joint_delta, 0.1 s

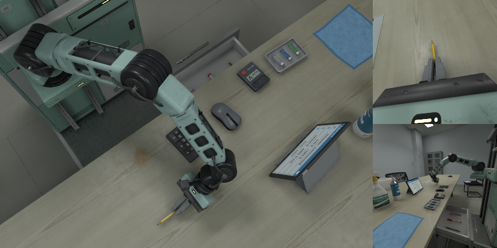R joints -30 65 -16 72 -34 68 -49, 799 -63 776, 0 -77 -64, -100 0 0, 6. Torso joints 588. Camera 987 -129 2029, -30 19 -94, 60 80 -2

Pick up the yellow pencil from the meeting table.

R480438489573490446542494
